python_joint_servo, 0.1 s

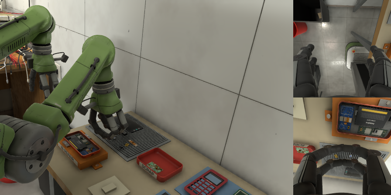R joints -29 -2 46 73 116 144 51, 487 -2 794, 14 -5 -99, -14 99 -7, 0, tips 19 -6 131, 18 6 131, -18 6 130, -18 -6 130. L joints 17 -37 91 57 58 -145 131, 421 300 826, 0 0 -100, 0 -100 0, 126, tips 18 74 147, 18 -74 147, -18 -74 147, -18 74 147. Torso joints 616. Base. Camera 103 -520 1205, 65 65 -40, 73 -67 10
right.servo_j([-0.512, -0.039, 0.808, 1.267, 2.020, 2.518, 0.884])
right.gripper.move(0.000)
right.move_thumb(0.019, -0.006, 0.131)
right.move_index(0.018, 0.006, 0.131)
right.move_middle(-0.018, 0.006, 0.130)
right.move_ring(-0.018, -0.006, 0.130)
left.servo_j([0.290, -0.642, 1.594, 0.997, 1.013, -2.537, 2.295])
left.gripper.move(0.126)
left.move_thumb(0.018, 0.074, 0.147)
left.move_index(0.018, -0.074, 0.147)
left.move_middle(-0.018, -0.074, 0.147)
left.move_ring(-0.018, 0.074, 0.147)
torso.move(0.616)
base.move(0.000, 0.000, 0.000)

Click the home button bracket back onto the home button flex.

right.servo_j([-0.595, -0.156, 0.864, 1.330, 1.892, 2.626, 0.984])
right.move_thumb(0.019, 0.001, 0.126)
right.move_index(0.018, -0.006, 0.123)
right.move_middle(-0.018, -0.005, 0.123)
right.move_ring(-0.018, 0.005, 0.123)
left.servo_j([0.289, -0.640, 1.593, 0.997, 1.012, -2.536, 2.294])
